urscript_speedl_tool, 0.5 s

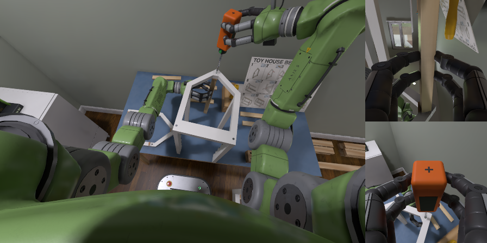R 147 279 460, -68 44 59, 64 -5 76, 34, tips 19 -22 144, 18 28 147, -18 27 146, -18 -23 143. L 139 601 465, 99 0 -14, 14 -1 99, 15, tips 19 17 146, 18 -14 144, -18 -14 144, -18 17 146. Base. Camera 813, 0 90 44, 100 0 0

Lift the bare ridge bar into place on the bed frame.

speedl(in_tool([-0.007, 0.001, 0.004, 0.00, 0.00, 0.00]), a=5) # right
rq_move(216) # right
set_thumb([0.000, 0.000, 0.000]) # right
set_index([0.000, 0.000, 0.000]) # right
set_middle([0.000, 0.000, 0.000]) # right
set_ring([0.000, 0.000, 0.000]) # right
speedl(in_tool([0.000, 0.001, 0.000, -0.07, 0.00, 0.00]), a=5) # left
rq_move(255) # left
set_thumb([0.000, 0.000, 0.000]) # left
set_index([0.000, 0.000, 0.002]) # left
set_middle([0.000, 0.000, 0.002]) # left
set_ring([0.000, -0.001, -0.003]) # left
set_base([0.000, 0.000, 0.000])
